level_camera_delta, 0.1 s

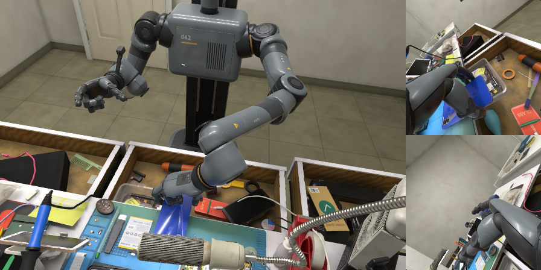R -242 441 585, 45 -9 -89, -89 -2 -45, 66, tips 17 -11 123, 28 99 125, 6 44 75, -13 40 67. L -27 631 423, -1 100 4, 99 1 -12, 71, tips 17 -5 124, 28 -92 125, 6 -93 124, -14 -43 56. Camera 767, 4 68 73, 100 -6 0

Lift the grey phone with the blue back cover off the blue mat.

R505496495495494504485t500511501i499488497m500500500r500500500 L501471505502499503485t502470497i499514500m500515499r500500500
